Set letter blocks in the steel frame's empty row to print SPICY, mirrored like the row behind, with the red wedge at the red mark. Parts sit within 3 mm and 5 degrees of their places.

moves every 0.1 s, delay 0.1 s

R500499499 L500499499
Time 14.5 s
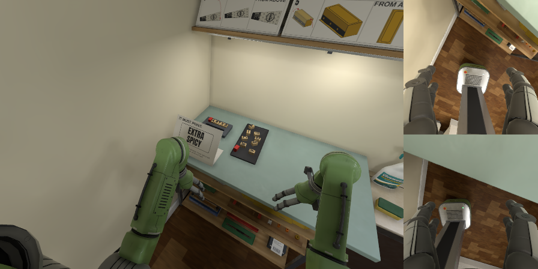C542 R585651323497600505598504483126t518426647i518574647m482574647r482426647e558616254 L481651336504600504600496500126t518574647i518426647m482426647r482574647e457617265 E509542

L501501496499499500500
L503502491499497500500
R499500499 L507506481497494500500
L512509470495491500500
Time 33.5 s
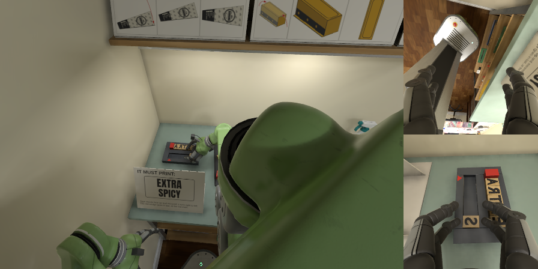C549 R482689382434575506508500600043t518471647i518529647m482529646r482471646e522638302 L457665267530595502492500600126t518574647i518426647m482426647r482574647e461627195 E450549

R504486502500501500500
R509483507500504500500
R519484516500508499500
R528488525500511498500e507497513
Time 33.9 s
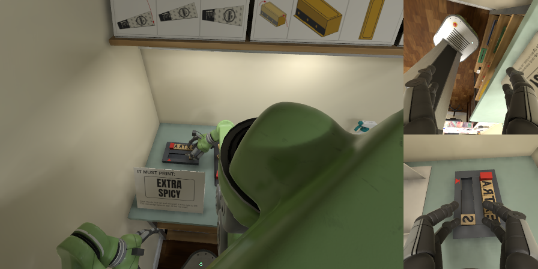C549 R485684385435575509513500599043t518471647i518529647m482530647r482471646e522637302 L457665267530595502492500600126t518574647i518426647m482426647r482574647e461627195 E450549

R538492533500514498500e509498518 Le500500500
R543497538499517498500
R546498541499519497500
R546498541499519497500
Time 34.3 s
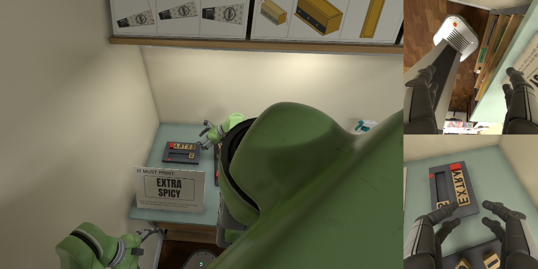C549 R501680400440577521533500594043t518471647i518529647m482530647r482471646e526635309 L457664267530595502492500600126t518574647i518426647m482426647r482574647e461626195 E450549

R545499539500518497500
R541500535500517497500
R532503527500513498500
R523506519500509498500
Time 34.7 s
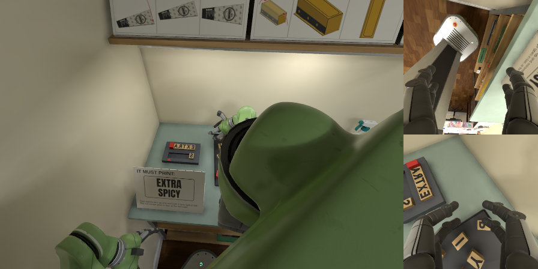C549 R519681417449579534555500583043t518471647i518529647m482530647r482471646e531630320 L457664267530595502492500600126t518574647i518426647m482426647r482574647e461626195 E450549

R512507510500506499500
R505505504
R501503500
hold
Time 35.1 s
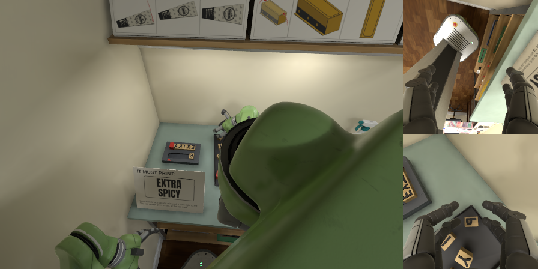C549 R524684421452580537561500579043t518471647i518529647m482530647r482471646e533628324 L457664267530595502492500600126t518574647i518426647m482426647r482574647e461626194 E450549

hold
hold
R500504498e500495501
R500510498
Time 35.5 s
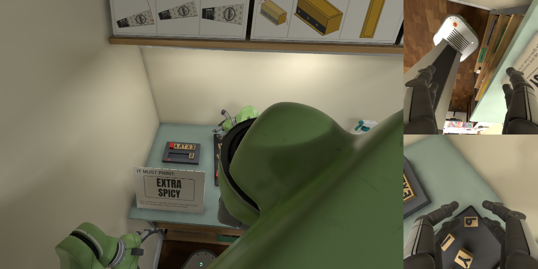C549 R524684421452580537561500579043t518471647i518529647m482530647r482471646e533629324 L457665267530595502492500600126t518574647i518426647m482426647r482574647e461626195 E450549

R500513499501499499500
R500513499
R500511499
R500509499
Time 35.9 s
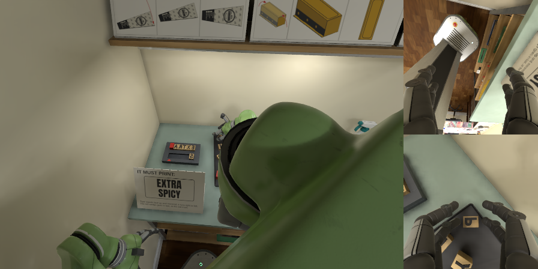C549 R523691421452580537560499580043t518471647i518529647m482530647r482471646e533629324 L457666267530595502492500600126t518574647i518426647m482426647r482574647e461627194 E450549

R500505499
R500502498
R500500498
hold
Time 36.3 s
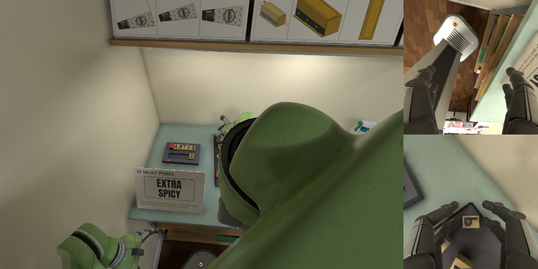C549 R523693421453580537560499580043t518471647i518529647m482530647r482471646e534629324 L457666267530595502492500600126t518574647i518426647m482426647r482574647e461627194 E450549

hold
Rt500505500i500495500m500494500r500504501
hold
Rt500505500i500495500m500494500r500505500
Rt500503499i500496499m500495499r500505499
Rt500510497i500485496m500485495r500515495
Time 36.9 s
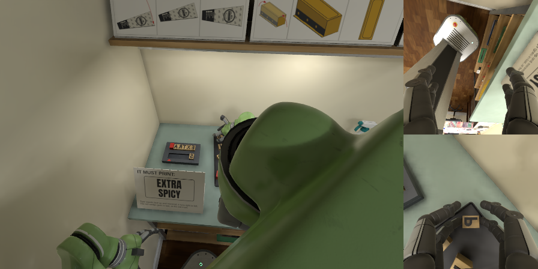C549 R523693421453580537560499580033t518476647i518525647m482525647r482475647e534629324 L457666267530595502492500600126t518574647i518426647m482426647r482574647e461627194 E450549

Rt500516495i500477492m500476491r500523492
R500497499i500481493r500522492
R500494499t500493503i500510504m500500501r500500501
R500488499
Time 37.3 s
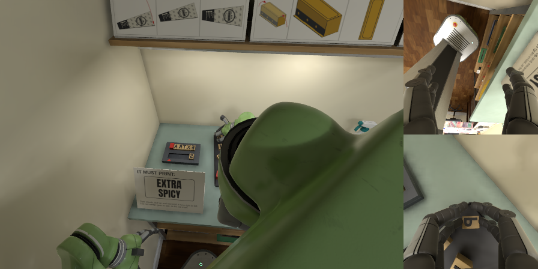C549 R523693421453580537560499580000t518490642i518505640m482522646r482477646e534629324 L457666267530595502492500600126t518574647i518426647m482426647r482574647e461627194 E450549

R500481498
R499476498500498500500t500496501r500502500
R498475497499495500500r500503499
R495478496499489499500i500501500m500498499
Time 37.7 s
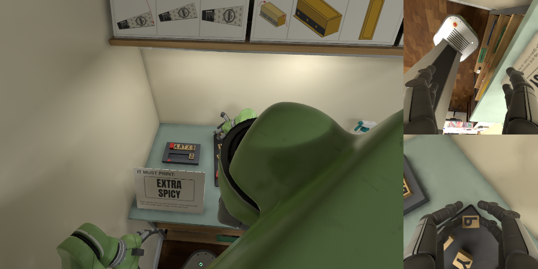C549 R523687421452580536560499580027t518478647i518521647m482524647r482476647e533628324 L457666267530595502492500600126t518574647i518426647m482426647r482574647e461627194 E450549

R491485493498482498500r500504499
R488492490497476497500m500497499
R486496489497472496500
R485499488497470495500r500504499
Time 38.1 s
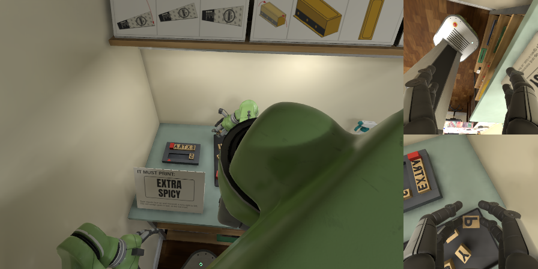C549 R520680418448582522539500592028t518478647i518522647m482524647r482477647e534623329 L457666267530595502492500600126t518574647i518426647m482426647r482574647e461627195 E450549

R485499487498469495500m500496499
R485499486499469495500
R485499486499469495500r500504499
R485499486499469495500m500495499
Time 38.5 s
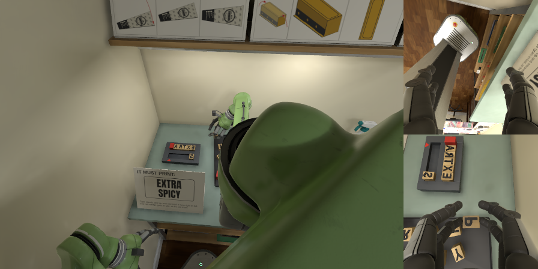C549 R514681412450586497495501600028t518478647i518522647m482524647r482477647e532616339 L457666267530595502492500600126t518574647i518426647m482426647r482574647e461627194 E450549

R485498486500469495500r500505499
R486499486501469495500
R486499486502469495500
R486499485502469495500m500495499
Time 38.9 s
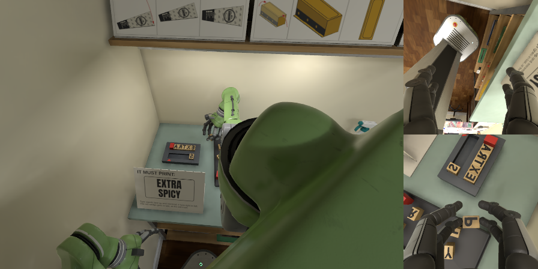C549 R508681406463590476452503588028t518478647i518522647m482524647r482477647e526610345 L457666267530595502492500600126t518574647i518426647m482426647r482574647e461627194 E450549

R487499485502469495500
R488499485503469496500m500494498e481507496
R488499485503469497500r500506499e482510494
R488499486501469498500
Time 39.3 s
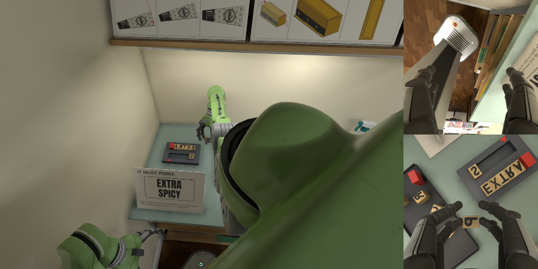C549 R503681400482593467418505557028t518478647i518522647m482523647r482477647e518611345 L457665267530595502492500600126t518574647i518426647m482426647r482574647e461627194 E450549

R488498487499469499500
R488499488497470499500m500494499r500506498
R488499488496470499500
R488498488495469499500r500507498
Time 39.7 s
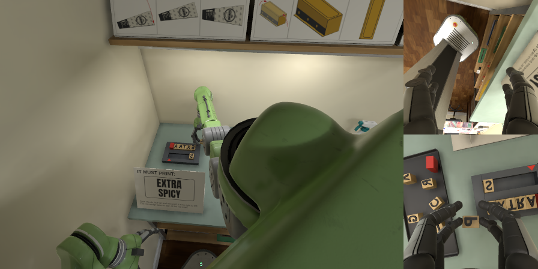C549 R499681395500593462401507515028t518478647i518522647m482523647r482477647e511612343 L457665267530595502492500600126t518574647i518426647m482426647r482574647e461627194 E450549

R488498488495469499500m500493498
R488498489495469498500
R488499489496469497500e480500494
R487499489496470497500m500493498r500507498e480499491
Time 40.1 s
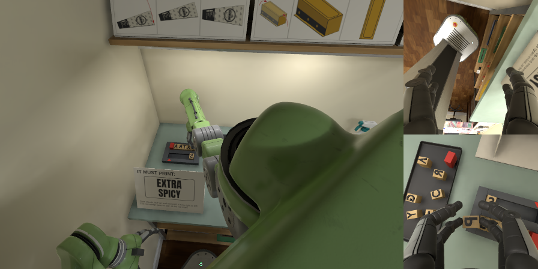C549 R494680391523589461407508464028t518478647i518522647m482523647r482477647e501612341 L457665267530595502492500600126t518574647i518426647m482426647r482574647e461627194 E450549

R487499488496470497500m500492498
R487499488496469496500
R487498489497469495500
R487498489498469495500
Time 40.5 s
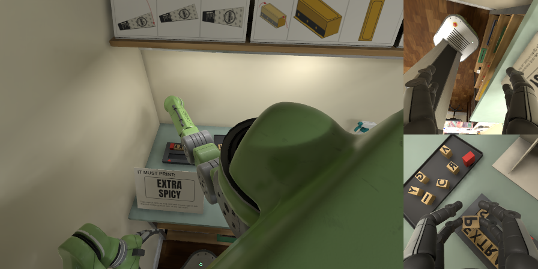C549 R489681387541586469428509431028t518478647i518522647m482523647r482477647e495615337 L457666267530595502492500600126t518574647i518426647m482426647r482574647e461628194 E450549

R487499489498469495500
R487500489499471495500
R487500490499473495500r500508498
R490503492499477496500
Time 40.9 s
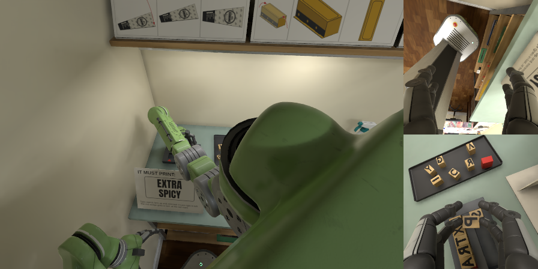C549 R484681384556582489466511407028t518478647i518522647m482523647r482477647e491624326 L457666267530595502492500600126t518574647i518426647m482426647r482574647e461627194 E450549

R493506494500483497500m500491498
R496508496500490499500r500508497
R498507498500496500500
R500505498
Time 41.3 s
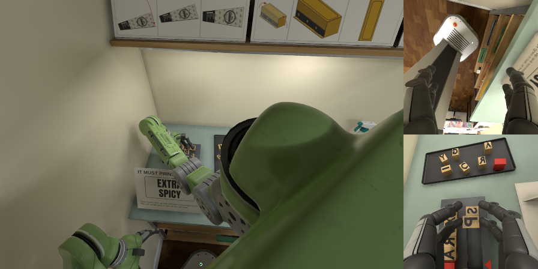C549 R481683382561579504492511401028t518478647i518522647m482523647r482477647e490630319 L457666267530595502492500600126t518574647i518426647m482426647r482574647e461628195 E450549

Re498490502
Rm500491497r500509498
hold
hold
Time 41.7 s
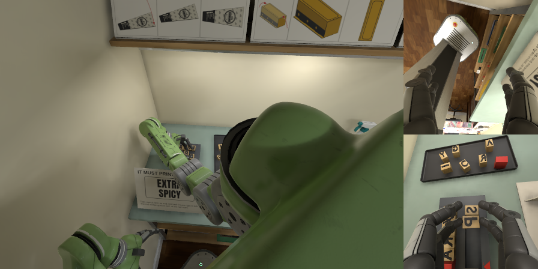C549 R481685382561579504493511401028t518478647i518522647m482523647r482477646e490630318 L457666267530595502492500600126t518574647i518426647m482426647r482574647e461627194 E450549

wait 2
R501499499
hold
Rr500510498
hold
Rr500510497
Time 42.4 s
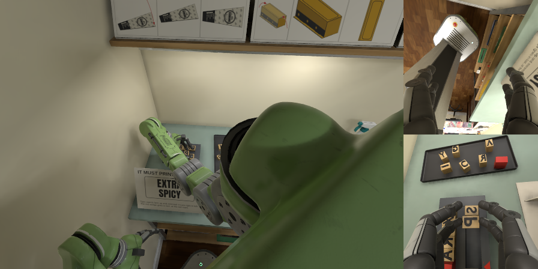C549 R481685382561579504492511401028t518478647i518522647m482522647r482477647e490630318 L457666267530595502492500600126t518574647i518426647m482426647r482574647e461627194 E450549

R501500499r500511497
R501503499
R501506499500500499500
R501507499
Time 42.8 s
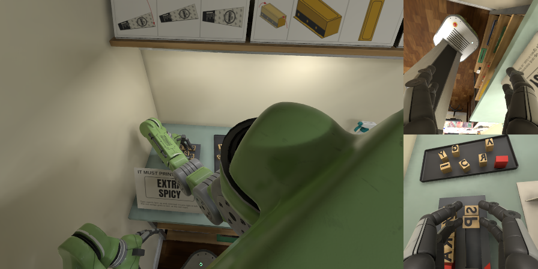C549 R481686382561579504492511401028t518478647i518522647m482523647r482477647e490630318 L457666267530595502492500600126t518574647i518426647m482426647r482574647e461628194 E450549

R500506499500500498500m500490498
R500505498499500498500
R499503498500500498500
R499501498m500490497r500510497
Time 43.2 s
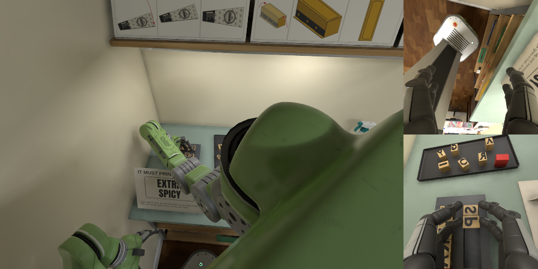C549 R481689382563577503493510401028t518478647i518522647m482523647r482478647e489630319 L457666267530595502492500600126t518574647i518426647m482426647r482574647e461627194 E450549

R500501497500500499500m500489497
R501502498497500500500
R502502500494500501500
R504501502493500501500m500490497
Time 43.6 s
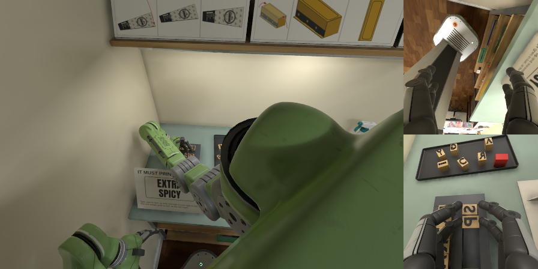C549 R481690381564577501493508401028t518478647i518522647m482522647r482477647e488629320 L457666267530595502492500600126t518574647i518426647m482426647r482574647e461628194 E450549

R504500502493500501500r500512497
R503499501r500512496
R502500499m500490496
hold
